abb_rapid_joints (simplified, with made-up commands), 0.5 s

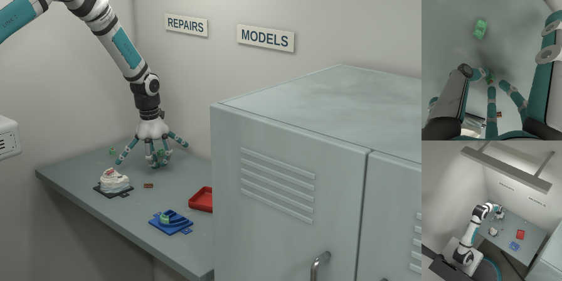R joints -2 56 91 -4 29 120, 646 9 24, 7 -3 -100, -42 -91 0, 30, tips 0 -23 146, 112 -37 129, 14 19 146, -14 19 147, -112 -37 130. Torso joints 809. Base. Camera -341 -1144 695, 68 63 -37, 67 -74 -2
MoveAbsJ [-1.6,55.8,91.0,-4.1,29.4,119.8], v10, fine, tool0;
g_MoveTo 30.2;
Set_thumb [0.0,-22.9,146.3];
Set_index [112.4,-36.6,129.5];
Set_middle [13.5,18.8,146.1];
Set_ring [-13.6,18.7,146.8];
Set_little [-112.4,-36.6,129.5];
Set_torso [809.2];
Set_base [0.0,0.0,0.0];

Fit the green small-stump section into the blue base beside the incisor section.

MoveAbsJ [-1.8,55.7,90.9,-4.1,29.5,120.0], v10, fine, tool0;
g_MoveTo 29.3;
Set_thumb [0.0,-21.4,146.3];
Set_index [112.7,-36.6,129.2];
Set_middle [13.0,17.8,146.1];
Set_ring [-12.6,17.3,146.7];
Set_little [-112.6,-36.6,129.3];
